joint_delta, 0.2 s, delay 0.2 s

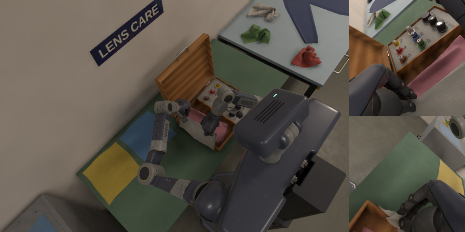R joints 64 41 -80 124 75 -93 -39, 307 -99 126, 0 0 -100, 0 100 0, 0, tips 15 39 124, 24 51 125, 5 51 125, -10 43 56, -22 41 51. L joints 8 67 -70 71 83 -70 -36, 485 -98 127, 0 0 -100, 0 100 0, 0, tips 14 -38 126, 25 -51 126, 6 -51 127, -10 -43 56, -22 -42 51. Torso joints 576. Base. Camera 40 315 1224, 39 -29 -87, -74 -66 -11

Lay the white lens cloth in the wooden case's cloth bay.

R582486473487509482426501t502509497i499496498m500496498r500500499l501499501 L450495502458485526503500t502481494i498507497m500509496r500500500l500500500 B500500500
